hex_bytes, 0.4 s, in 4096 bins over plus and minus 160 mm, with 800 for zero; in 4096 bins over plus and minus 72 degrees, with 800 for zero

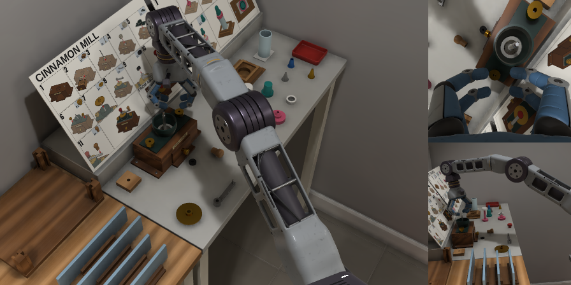R -105 1074 1080, 6 99 -16, -100 6 2, 32, tips 18 -24 131, 18 24 131, -18 24 131, -18 -23 130. Camera 1194, 0 75 66, 100 -1 0

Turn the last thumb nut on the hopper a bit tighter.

7107B89B480182F672BF8800800800800800800800800800800800800
